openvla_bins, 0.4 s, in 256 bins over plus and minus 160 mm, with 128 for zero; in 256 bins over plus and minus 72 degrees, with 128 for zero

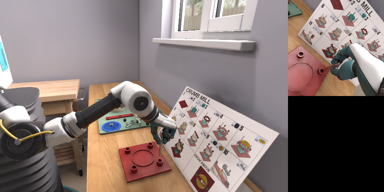R 64 165 572, 1 93 37, 88 -18 44, 6, tips 15 36 124, 24 59 125, 6 56 125, -10 42 57, -22 41 52. Base. Camera 490, 1 -93 -36

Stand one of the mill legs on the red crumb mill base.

128 140 134 129 128 127 0 128 128 128 128 128 128 128 128 128 128 128 128 128 128 128 128 128 128
